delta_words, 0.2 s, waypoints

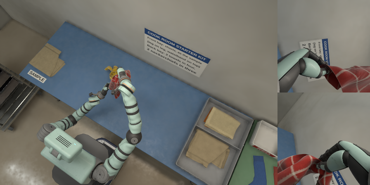R -132 1087 516, -9 93 37, -22 -38 90, 0, tips 13 31 105, 18 44 106, 4 44 107. L -214 1320 534, 76 -64 -10, -27 -18 -95, 0, tips 13 -38 104, 19 -43 106, 3 -39 103. Base. Camera 1707, -2 94 34, 100 2 0

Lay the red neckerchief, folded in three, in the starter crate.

R down 1 near 1t505538477i496475486m500484490 L left 1 tipleft 1 open 1t505468480i496523487m501508495 B500500500
